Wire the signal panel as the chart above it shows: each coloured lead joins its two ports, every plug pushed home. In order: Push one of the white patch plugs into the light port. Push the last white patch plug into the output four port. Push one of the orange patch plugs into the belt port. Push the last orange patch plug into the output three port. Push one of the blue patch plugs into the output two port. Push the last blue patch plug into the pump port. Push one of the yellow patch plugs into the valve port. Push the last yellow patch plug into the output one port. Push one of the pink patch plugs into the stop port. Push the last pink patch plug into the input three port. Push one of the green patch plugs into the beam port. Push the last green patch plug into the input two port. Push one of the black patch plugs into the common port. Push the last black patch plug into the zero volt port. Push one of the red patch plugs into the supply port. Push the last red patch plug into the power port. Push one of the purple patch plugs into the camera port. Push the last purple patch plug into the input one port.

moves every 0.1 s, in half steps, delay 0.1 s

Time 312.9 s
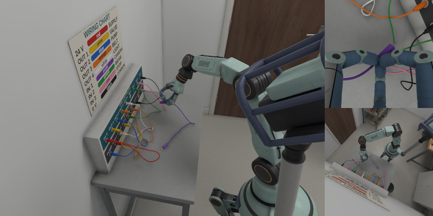C539 R500678484447582481470503595002t500491632i508505628m493507633e576608422

R431552598481516511500
R413550576485514508500
R405544557489512508500
R418530534495508506500
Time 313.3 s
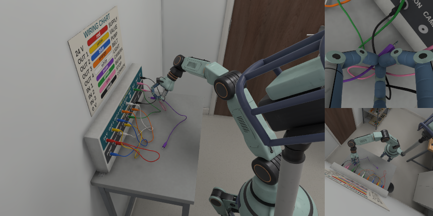C539 R482687501440577477479513597002t500491632i508504628m493507633e565628442

R443516517498504504500
R469502510
R490494511499502502500t500505497i499500501m508493494
R500492509i501501501m506493495
